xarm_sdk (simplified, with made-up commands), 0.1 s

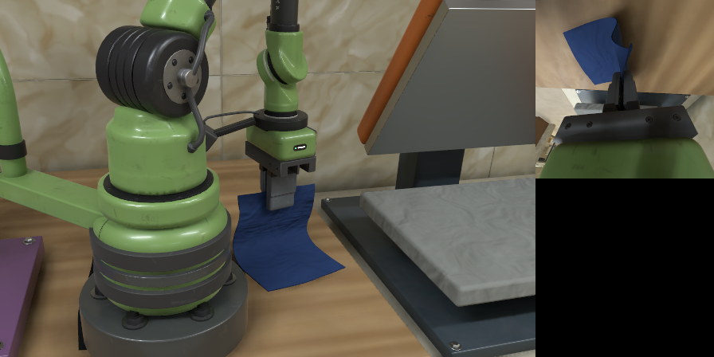R 206 -22 78, 0 0 -100, 50 86 0, 3. Camera -359 -327 369, 80 46 -38, 50 -86 3
arm.set_servo_cartesian([206.3, -21.8, 78.1, 180.0, 0.0, 149.8])
arm.set_gripper_position(30)

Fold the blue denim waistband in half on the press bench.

arm.set_servo_cartesian([187.1, -51.9, 67.8, 180.0, 0.0, 148.5])
arm.set_gripper_position(3)
